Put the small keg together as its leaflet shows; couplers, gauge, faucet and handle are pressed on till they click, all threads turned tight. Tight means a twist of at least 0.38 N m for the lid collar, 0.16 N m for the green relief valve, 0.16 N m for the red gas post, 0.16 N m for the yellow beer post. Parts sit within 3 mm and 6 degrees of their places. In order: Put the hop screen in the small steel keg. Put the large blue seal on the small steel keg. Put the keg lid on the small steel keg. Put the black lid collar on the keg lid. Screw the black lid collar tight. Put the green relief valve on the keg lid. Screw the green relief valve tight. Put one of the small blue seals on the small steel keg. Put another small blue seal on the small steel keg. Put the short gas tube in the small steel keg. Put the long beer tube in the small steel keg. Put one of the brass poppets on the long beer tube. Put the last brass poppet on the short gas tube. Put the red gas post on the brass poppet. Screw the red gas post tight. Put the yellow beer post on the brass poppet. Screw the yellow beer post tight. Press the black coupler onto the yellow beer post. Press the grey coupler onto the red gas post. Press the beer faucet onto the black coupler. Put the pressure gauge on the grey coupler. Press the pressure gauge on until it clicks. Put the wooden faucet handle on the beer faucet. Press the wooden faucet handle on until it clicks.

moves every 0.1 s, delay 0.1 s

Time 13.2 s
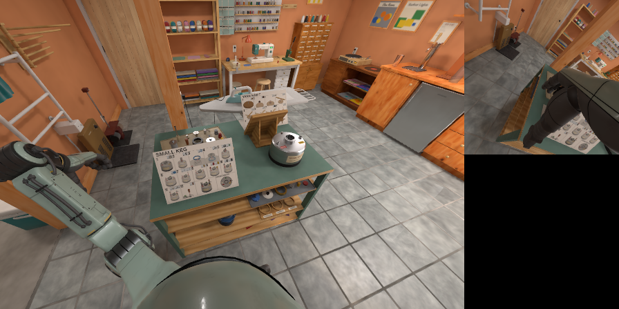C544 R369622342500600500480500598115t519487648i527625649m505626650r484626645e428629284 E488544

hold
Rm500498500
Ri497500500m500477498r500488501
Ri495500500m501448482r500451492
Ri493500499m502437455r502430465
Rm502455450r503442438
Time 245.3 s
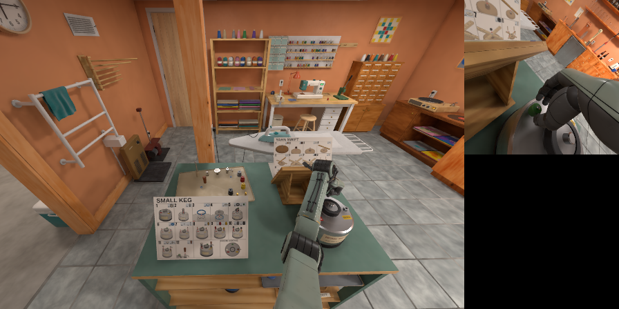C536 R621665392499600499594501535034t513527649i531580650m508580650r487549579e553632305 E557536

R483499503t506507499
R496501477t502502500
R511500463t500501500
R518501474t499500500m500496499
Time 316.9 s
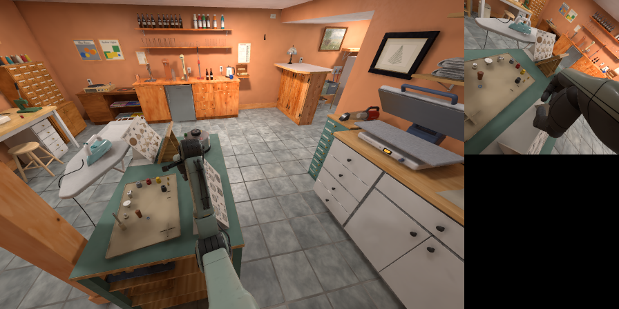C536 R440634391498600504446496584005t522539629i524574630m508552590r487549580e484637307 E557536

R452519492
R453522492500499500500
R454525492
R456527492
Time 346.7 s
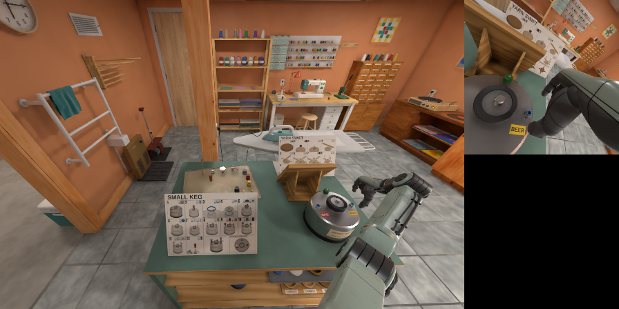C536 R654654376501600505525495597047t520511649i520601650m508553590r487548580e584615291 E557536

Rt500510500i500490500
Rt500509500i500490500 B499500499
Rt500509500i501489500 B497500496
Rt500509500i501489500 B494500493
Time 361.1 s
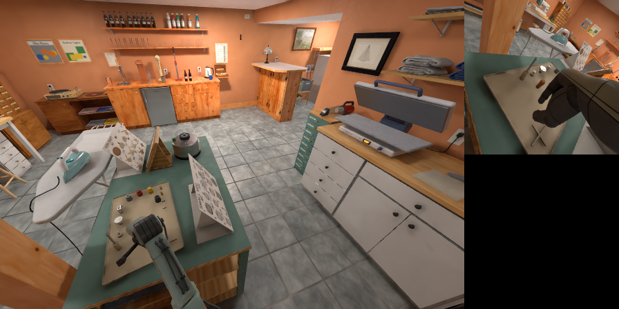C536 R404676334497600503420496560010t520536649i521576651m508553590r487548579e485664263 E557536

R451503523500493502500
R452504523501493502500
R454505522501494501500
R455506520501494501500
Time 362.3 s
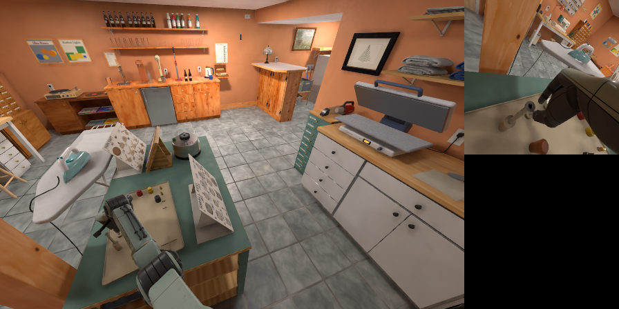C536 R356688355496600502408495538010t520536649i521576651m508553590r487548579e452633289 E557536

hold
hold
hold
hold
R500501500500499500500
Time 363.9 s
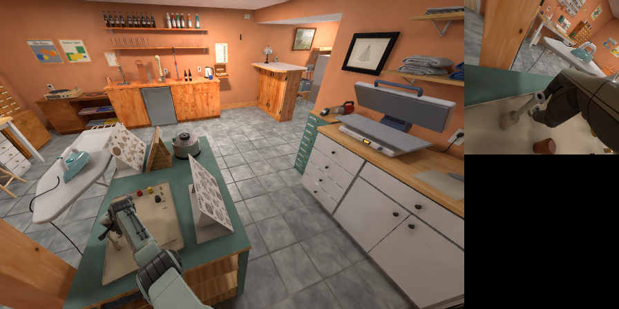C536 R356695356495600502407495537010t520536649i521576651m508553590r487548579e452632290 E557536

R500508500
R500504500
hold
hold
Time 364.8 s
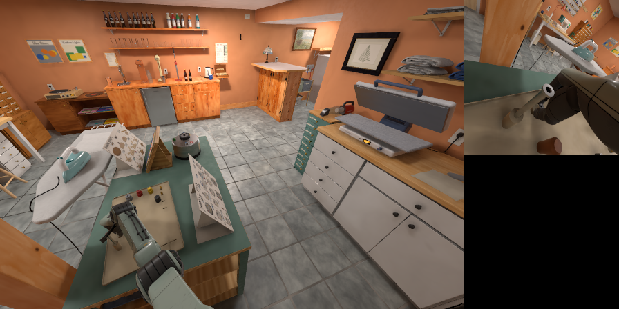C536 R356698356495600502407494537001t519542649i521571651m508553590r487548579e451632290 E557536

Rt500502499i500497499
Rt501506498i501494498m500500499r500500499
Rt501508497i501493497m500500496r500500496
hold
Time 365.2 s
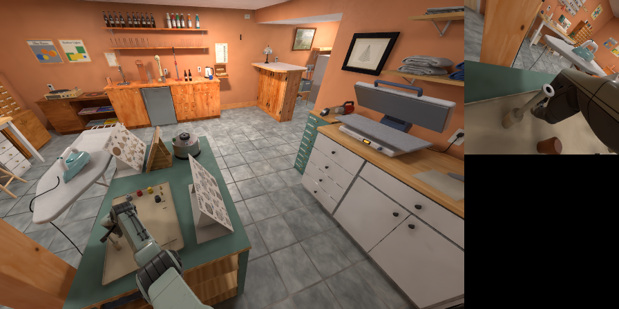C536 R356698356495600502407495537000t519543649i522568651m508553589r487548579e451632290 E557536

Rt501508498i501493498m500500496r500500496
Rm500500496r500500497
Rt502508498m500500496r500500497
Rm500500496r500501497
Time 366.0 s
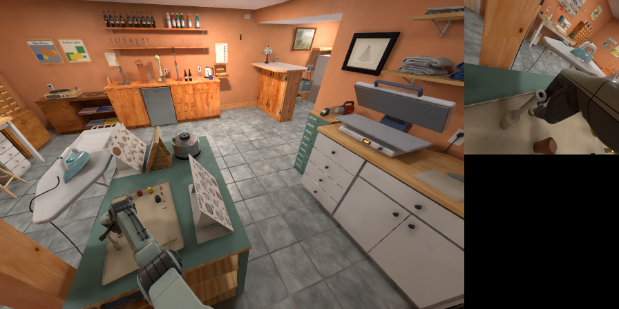C536 R356693356495600502408494538000t519544649i522567650m508553579r487549571e452632290 E557536

R513455518500502500500
R516454524499502500500
R518456526499502499500
R519457527500502499500
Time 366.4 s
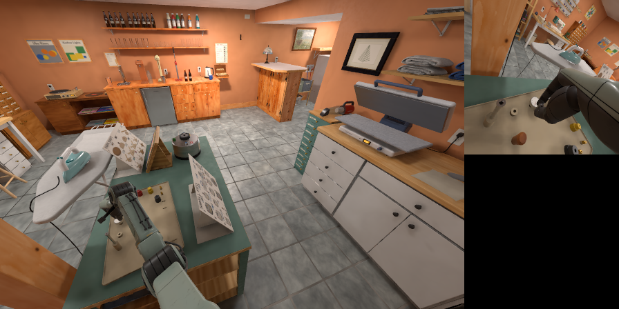C536 R362673365495600502409494541000t519544649i522567650m508554578r487550569e454631293 E557536

R520457527500502500500
R521458528500502500500
R522459528500502499500
R523460528500502500500
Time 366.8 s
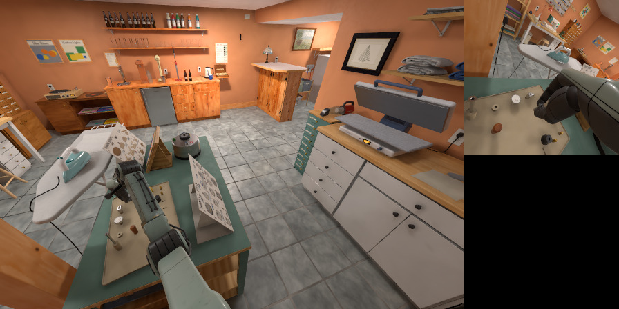C536 R371654377495600503410494544000t519544649i522567650m508554578r487550569e455624302 E557536

R524461527500502500500
R526462527500503500500
R527462527
R528463527499502499500
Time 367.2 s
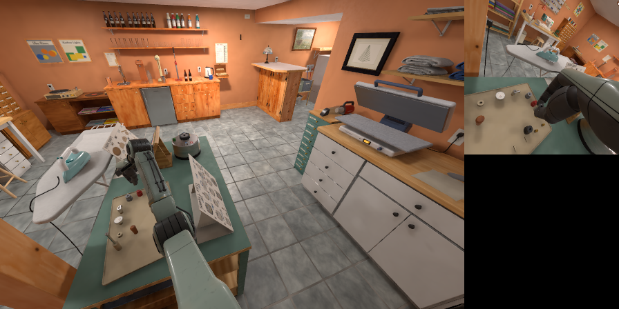C536 R382637389495600503412494547000t519544649i522567650m508554578r487550569e459614311 E557536

R528464526499502499500
R525469523500502500500
R521476519
R515482514500501500500
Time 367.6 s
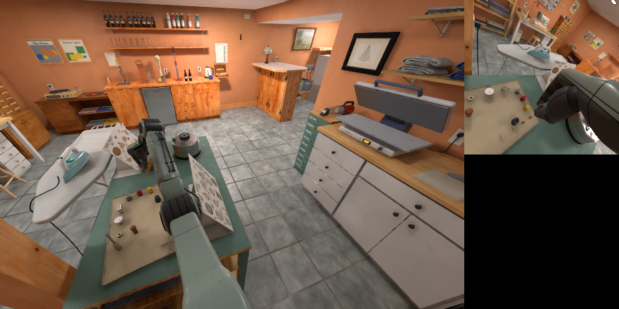C536 R394622400495600502413495549000t519544649i522567650m508554578r487550569e463603319 E557536

R510487509
R506493504501501500500
R502498501
hold
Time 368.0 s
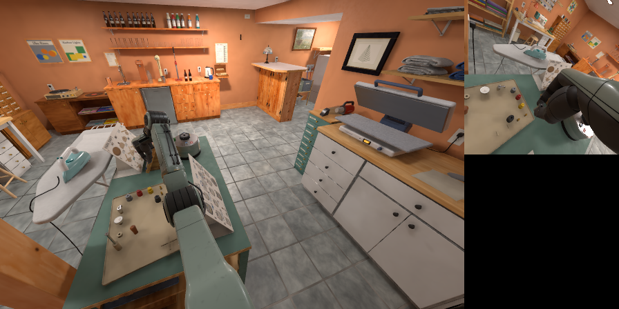C536 R398617404495600503414494550000t519544649i522567650m508554578r487550569e466598322 E557536

hold
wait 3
R501500499
hold
hold
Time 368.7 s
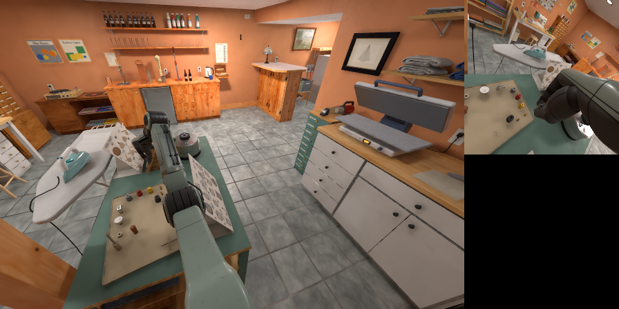C536 R398617404495600503414494550000t519544649i522567650m508554578r487550569e466598322 E557536

hold
B503500499
B511500495
B522500489
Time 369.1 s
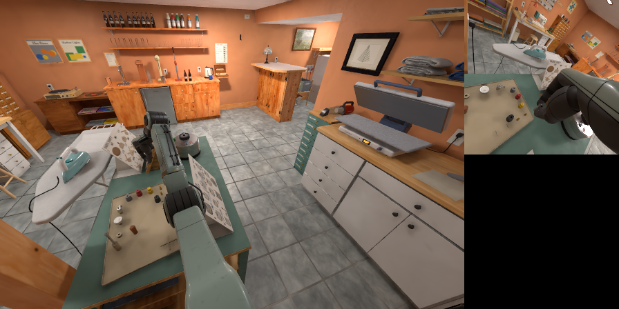C536 R398617404495600503414494550000t519544649i522567650m508554578r487550569e466598322 E557536

B533499483
Rt503508498i501494498r500501500 B542499478
B549499477
B553499475
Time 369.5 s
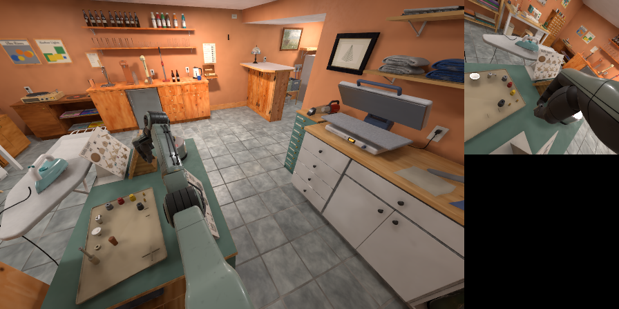C536 R398618404495600503414494550000t520544649i522568650m508554578r487551569e462598320 E557536

B555499472
R501500500 B554499472
B552499474
B547499476
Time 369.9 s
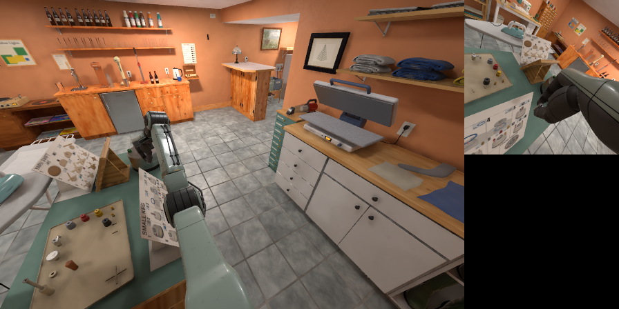C536 R398618404495600503414494550000t520544649i522568650m508554578r487551569e462598320 E557536

R499499498 B538499480
B529499486
R496499497 B518500492
R496500498500500499500 B507500498
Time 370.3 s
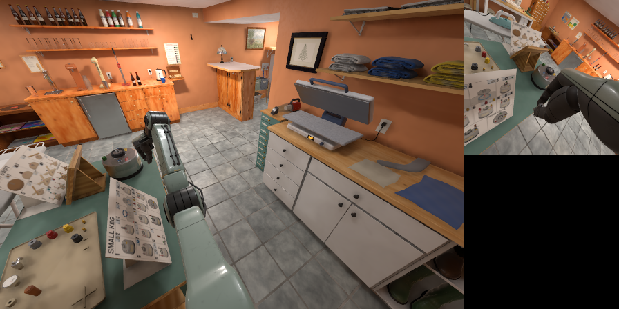C536 R398617404495600503414494550000t520544649i522568650m508554578r487551569e464598321 E557536

R497500498
hold
hold
hold
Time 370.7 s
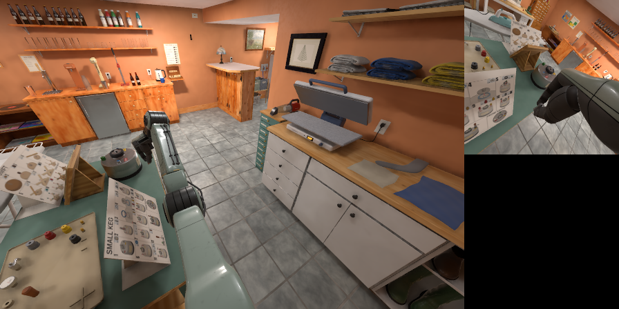C536 R398618404496600503414495550000t520544649i522568650m508554578r487551569e466598322 E557536

hold
B502500502
B505500506
B508500511
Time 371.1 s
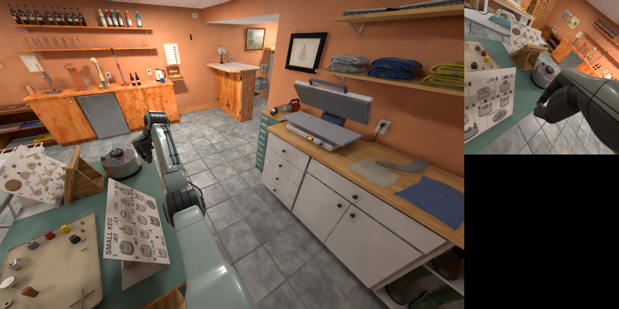C536 R398617404495600503414495550000t520544649i522568650m508554578r487551569e466598322 E557536

R501500500 B511500515
B515500518
B518500522
R500500500 B521501527
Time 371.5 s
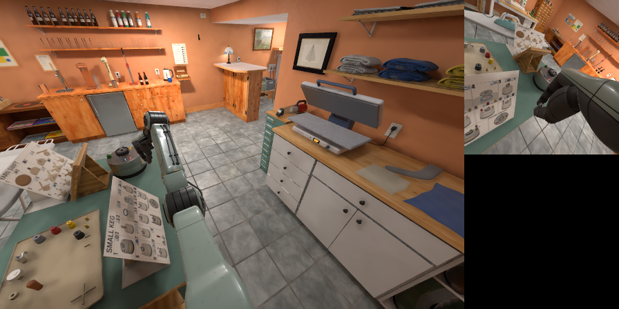C536 R398618404495600503414495550000t520544649i522568650m508554578r487551569e466598322 E557536

B524501531
R499499500 B527501533
Rt500508498i501493498 B530501536
B532501540
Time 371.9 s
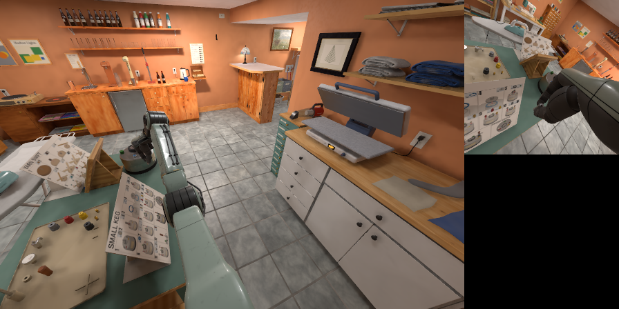C536 R397617404495600503414495550000t520544649i522568650m508554578r487551569e465598322 E557536

B535501543
R500500499 B538502547
B540502551
B542502551
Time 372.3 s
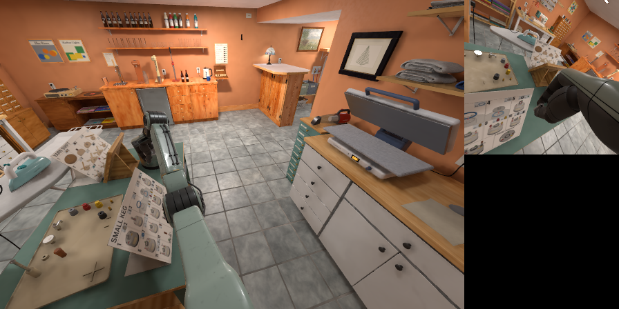C536 R397617403495600503414495550000t519545649i522568651m508554578r487551569e465598322 E557536

B545502553
R500500500 B547503557
B548503560
B550503560
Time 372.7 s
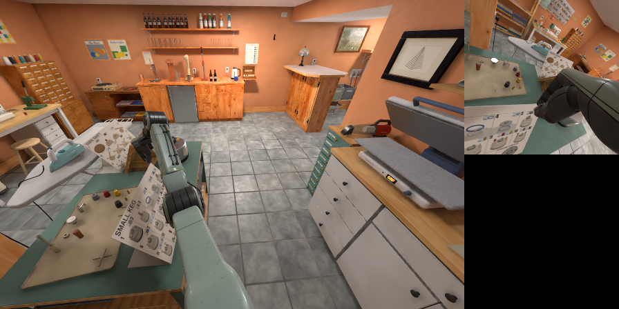C536 R397617403495600503414495550000t519545649i522568651m508554578r487551569e465598321 E557536

B551503562
B552504565
B554504566
Rt503507498 B555504565
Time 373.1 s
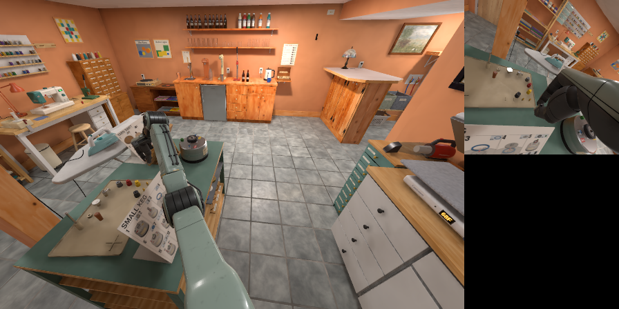C536 R397617403495600503414495550000t519545649i522568651m508554578r487551569e465598321 E557536

B555504566
B556504567
R499500500 B556504567
B556504568
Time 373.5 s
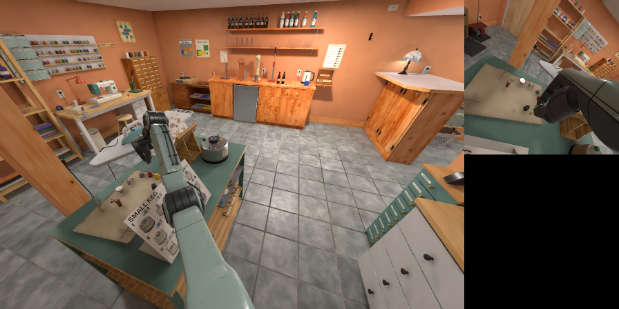C536 R397617403496600503414495550000t520544649i522568651m508554578r487551569e465598321 E557536

B556504569
B556504568
B555504567
B555504566
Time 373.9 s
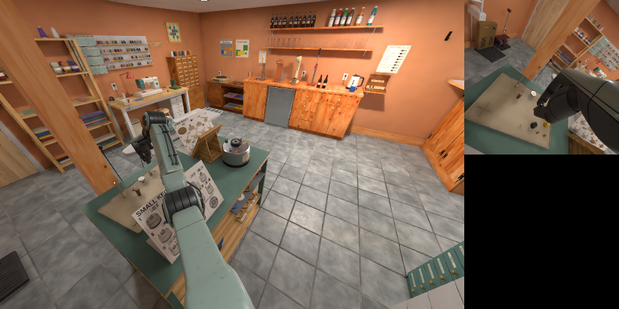C536 R397617403495600503414495550000t520544649i522568651m508554578r487551569e465598321 E557536

B554504565
B553504564
B551504563
B550504561
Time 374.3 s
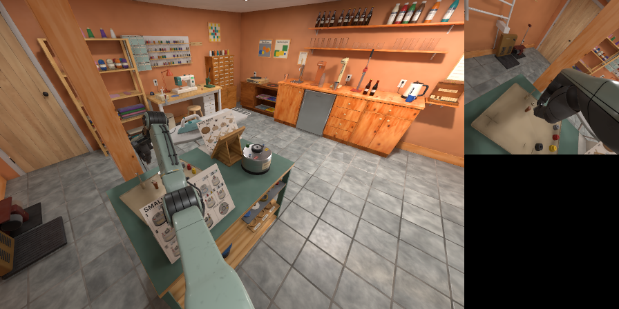C536 R397617403495600503414495550000t520544649i522568651m508554578r487551569e465598321 E557536

Rt500507498 B549504557
B547503554
R501500500 B545503551
B543503549
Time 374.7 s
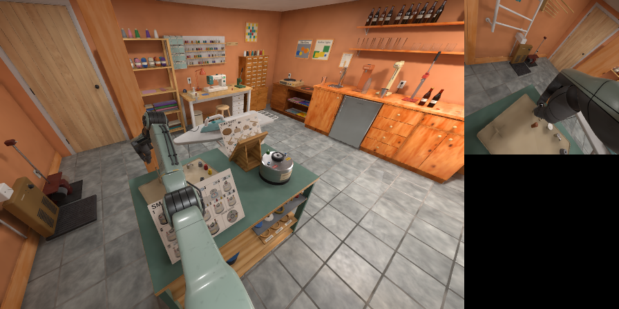C536 R397617403495600503414495550000t519545649i522568651m508554578r487551569e465598321 E557536

B541502546
B538502543
B535502541
R500500500 B533502537
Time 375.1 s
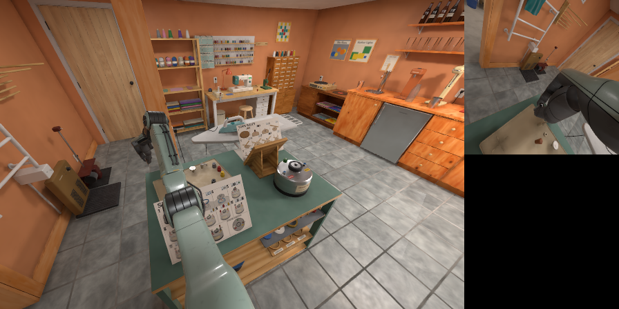C536 R397617403495600503414495550000t519545649i522568651m508554578r487551569e465598321 E557536

B531501532
B528501528
B525501526
B522501523
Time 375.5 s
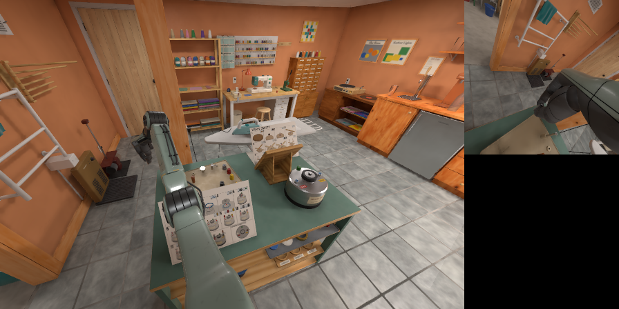C536 R397617403495600503414495550000t519545649i522568651m508554578r487551569e465598321 E557536

B518501519
R500500500 B515501516
R501499500 B512500513
R501499500 B509500510
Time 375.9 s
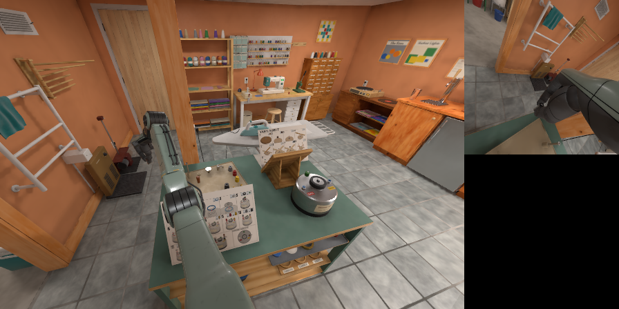C536 R397618404495600503414495550000t519545649i522568651m508554578r487551569e465598322 E557536

B506500507
B503500505
hold
hold
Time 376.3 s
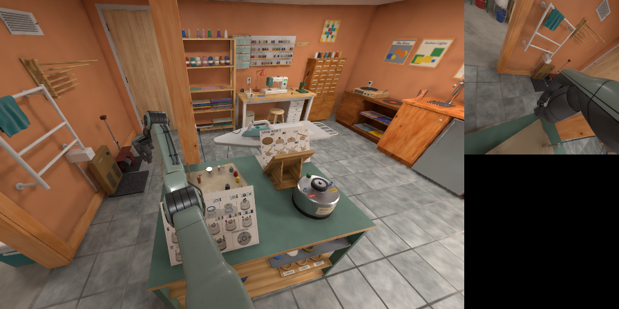C536 R398617404495600503414495550000t519545649i522568651m508554578r487551569e465598322 E557536

hold
hold
hold
hold
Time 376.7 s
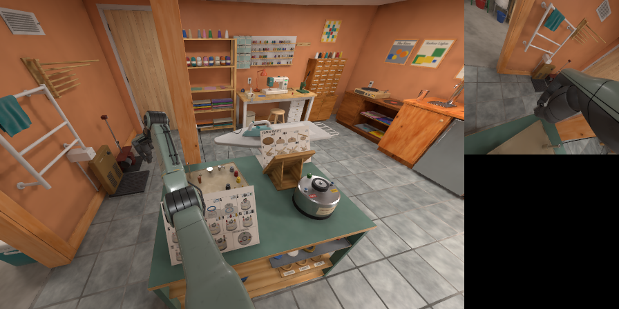C536 R398617404495600503414495550000t519545649i522568651m508554578r487551569e465598322 E557536

R516502499500501500500
R533505499500503500500t502507498
R546507500500504500500
R553507500500504500500
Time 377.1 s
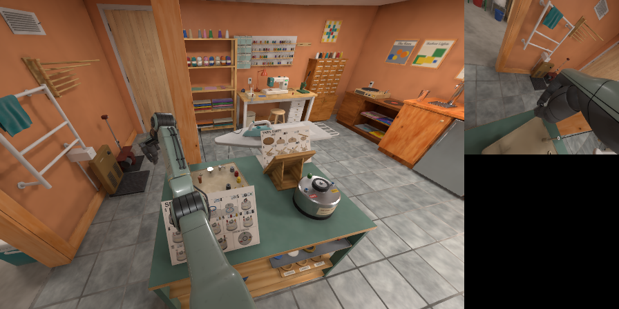C536 R407619403495600503415494553000t519545649i522568651m508554578r487551569e469603322 E557536

R554508499499504500500
R554508499499504500500
R554508499499504500500
R554509499499504499500
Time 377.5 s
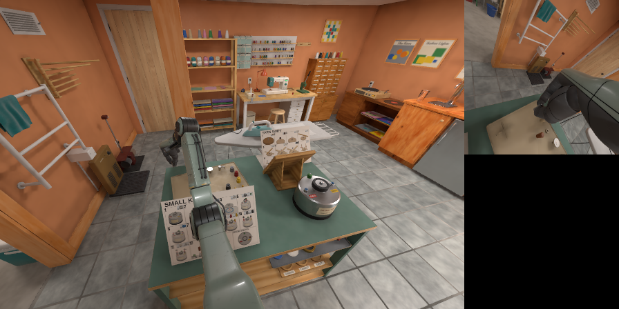C536 R431622403495600504419493558000t519545649i522568651m508554578r487551569e481616321 E557536

R554508499499504499500
R555508499500504499500
R555508500500504499500
R554508500499504500500
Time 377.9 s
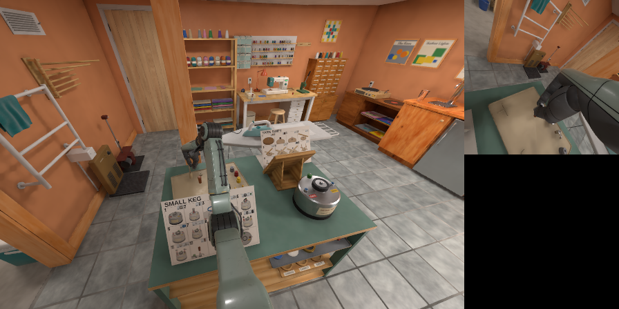C536 R455626403496600504423494563000t519545649i522568651m508554578r487551569e494624320 E557536

R554508499499504500500
R553509499499504499500
R553508499500504499500
R553508499500504500500
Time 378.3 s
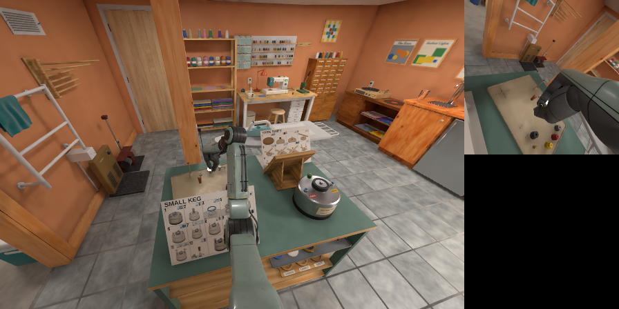C536 R479630403496600504427494568000t519545649i522568651m508554578r487551569e507629318 E557536

R553508499499504500500
R554508499499504500500
R553508499500504500500
R553508499500504499500
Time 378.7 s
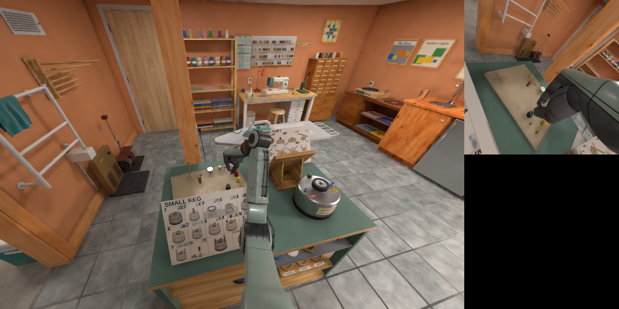C536 R503634402495600504431494572000t519545649i522568651m508554578r487551569e520632316 E557536

R553508499500504499500
R552508500500504500500
R553508500500505500500
R553508499500505499500
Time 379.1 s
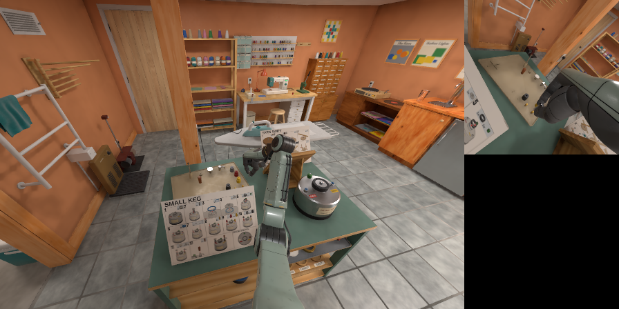C536 R526637402496600504436494577000t519545649i522568651m508554578r487551569e532633313 E557536

R553508499500504499500
R553508499500504499500
R552508499500504500500
R553508499500504500500
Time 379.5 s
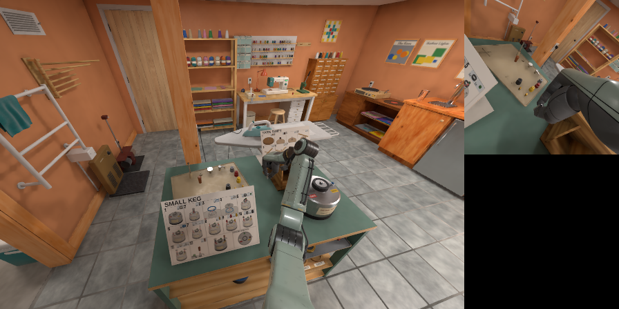C536 R551641402496600504441494581000t519545649i522568651m508554578r487551569e543631311 E557536

R553509499500504499500
R552509499500504499500
R552510499500505499500
R552511499501505499500
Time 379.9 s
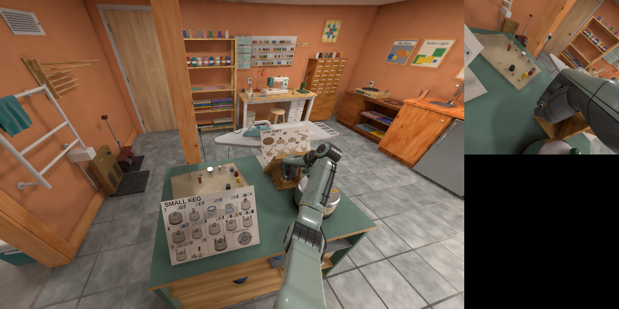C536 R574645401497600504446495584000t519545649i522568651m508554578r487551569e555625309 E557536

R551512499501504499500
R550513499501504499500
R542515500500504499500
R532516500500503500500
